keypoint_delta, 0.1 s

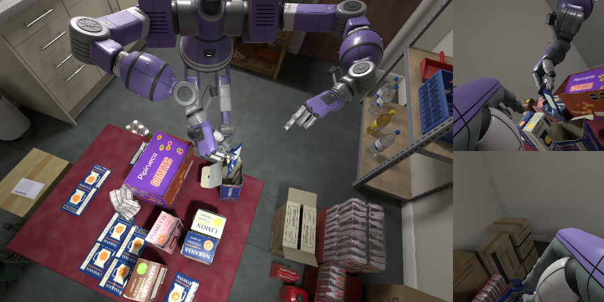R 52 604 332, 73 68 -9, -14 2 -99, 0, tips 14 37 124, 17 51 126, 6 45 63, -10 43 55. L 261 557 421, -36 91 -22, 77 42 48, 72, tips 15 12 123, 15 -105 124, 7 -44 74, -10 -40 66. Base. Camera 877, 6 87 50, 100 -7 0

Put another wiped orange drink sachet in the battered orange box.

R502512497502498499501498499t502517494i502482492m500500500r500500500 L500500500496498499503501503t500500500i500500501m500500500r500500500 B500500500
